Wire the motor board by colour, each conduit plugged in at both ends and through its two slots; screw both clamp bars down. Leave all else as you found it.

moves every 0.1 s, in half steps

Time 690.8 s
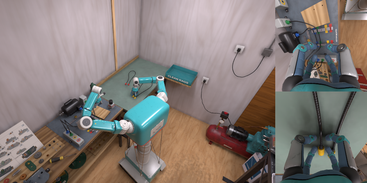C541 R504839627495600492521493402038t500475623i524500623m500527623r475500623e579782631 L412767512482597518598518503034t500524623i524500623m500476623r476500623e409741437

Rt500503500i496500500m500497500r504500500
Rt500511500i489500500m500488500r512500500
R500504500t500511500m500488500
Rt500511500i488500500m500487500r512500500
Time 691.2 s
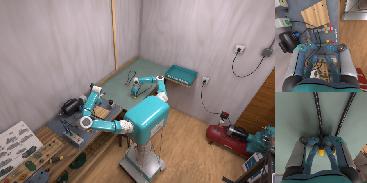C541 R504839627495600492521493403023t500485623i516500623m500521625r481500624e579782631 L412767512482597518598518503034t500524623i524500623m500476623r476500623e409741437

Rt500502498i496500497m500493496r507500496
Rt500513493i480500489m500475487r524500487
R501504499t500522486i469500478m500463475r535500475
Rt500522486i469500477m500463474r533500476
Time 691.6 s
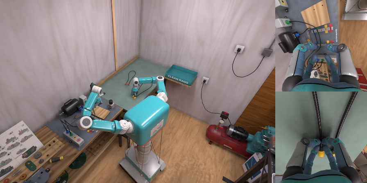C541 R504839627495600492521493403009t500490621i510500621m500512621r489500621e579782631 L412768513482597518598518503034t500524623i524500623m500476623r476500623e409741437

Rt500518489i474500481m500472481r528500480
Rt500520487i471500478m500470478r530500477
Rt500517490i475500483m500474482r526500482
Rt500519488i473500480m500471479r529500479
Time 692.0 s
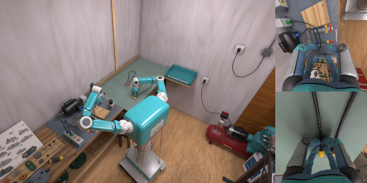C541 R504839627495600492521493403009t500490621i510500621m500512622r489500622e579782631 L412767513482597518598518503034t500524623i524500623m500476623r476500623e409741437

Rt500520487i471500478m500470478r530500477
hold
Rm500470477
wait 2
R503486497
R507474496
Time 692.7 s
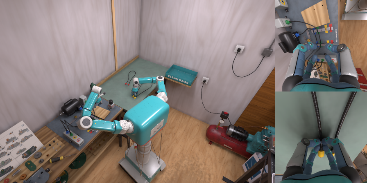C541 R504839627495600492521493403009t500490621i510500621m500512622r489500622e579782631 L412768513482597518598518503034t500524623i524500623m500476623r476500623e409741437

R516474490
R527486482t500515491i478500485m500476484r524500484
R534494478t500508496i486500493m500485492r515500492
R536496476i487500493m500486492r514500492
